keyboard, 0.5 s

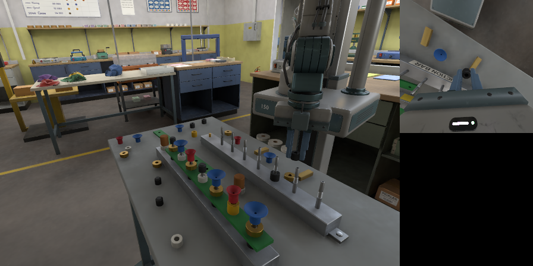R 222 265 469, 0 100 -1, 90 0 -43, 19. Base. Camera 326, -1 40 92, 100 4 0

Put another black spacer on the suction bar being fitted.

> a15 r56 s122 q2 x4
